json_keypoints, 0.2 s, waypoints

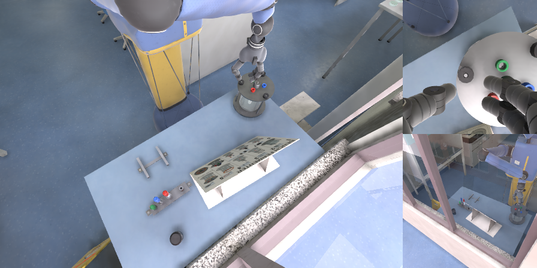R 556 157 234, -1 0 -100, 51 86 0, 35, tips 0 -30 176, 15 28 178, -15 28 178. Base. Camera 962 -373 922, -35 24 -90, 55 83 0
{"arm": {"points": [557.4, 157.1, 354.3, 542.4, 133.8, 234.3, 570.5, 181.2, 234.2], "thumb": [0.0, -29.9, 176.2], "index": [15.2, 27.8, 178.3], "middle": [-15.2, 27.6, 177.6]}, "base": [0.0, 0.0, 0.000]}

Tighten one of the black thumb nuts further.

{"arm": {"points": [568.6, 161.1, 361.0, 563.8, 134.7, 241.0, 571.3, 188.1, 241.0], "thumb": [0.0, -29.4, 176.2], "middle": [-15.2, 27.7, 177.8]}, "base": [0.0, -0.1, 0.000]}
